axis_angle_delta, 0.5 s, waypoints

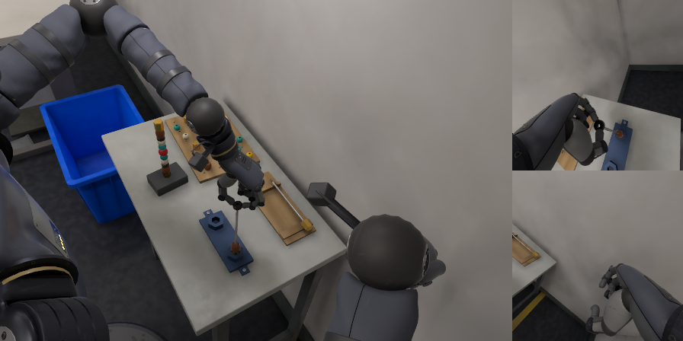R 478 -391 385, 0 0 -100, 100 0 0, 21, tips 16 22 106, 17 73 107, 6 44 74, -10 40 66, -22 39 59. L 463 -65 216, -18 2 -98, -64 76 13, 8, tips 18 -30 107, 18 -62 108, 6 -45 64, -10 -42 57, -22 -41 52. Base. Camera 143 -465 895, 45 50 -74, 78 -62 6

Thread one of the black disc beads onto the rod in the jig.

right position: 0.1 0.0 0.0; gripper: 2.1; thumb: 0.0 0.1 0.0; index: 0.1 0.0 0.0; middle: 0.0 0.0 -0.1; ring: 0.0 0.0 -0.1; little: 0.1 -0.1 0.0
left position: 0.0 0.1 0.1; rotation: 0.91 0.42 0.00 4.5; gripper: 0.0; thumb: 0.0 -0.2 -0.3; index: 0.1 0.4 -0.1; middle: 0.0 0.0 0.0; ring: 0.0 0.0 0.0; little: 0.1 0.1 0.1
base: -0.1 0.0 0.0
